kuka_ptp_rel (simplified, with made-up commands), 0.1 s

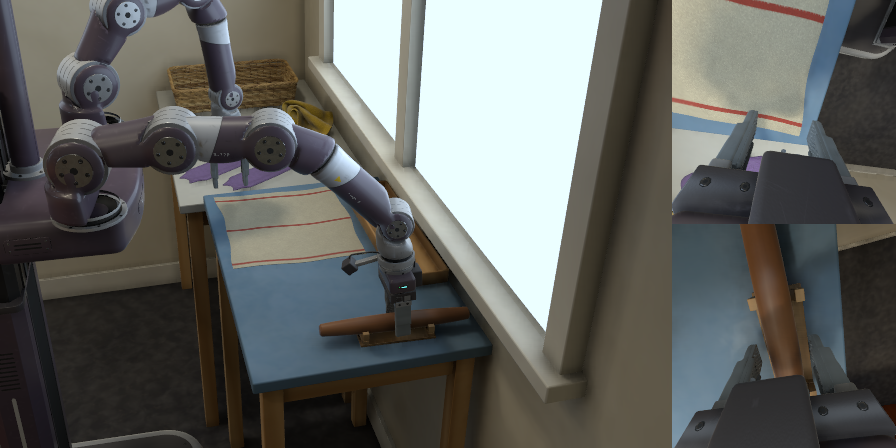R joints 9 80 -1 55 1 42 -8, 611 -273 35, 8 0 -100, -2 -100 0, 60. L joints 22 31 36 105 0 8 -111, 353 307 74, 0 0 -100, -100 -1 0, 62. Torso joints 811. Base. Camera 199 -1507 989, 20 84 -50, 98 -22 1

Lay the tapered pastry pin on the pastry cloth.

R: PTP_REL {A1 -0.01, A2 0.05, A3 -0.02, A4 -0.06, A5 -0.01, A6 0.02, A7 0.01}
R: GRIP(19.6)
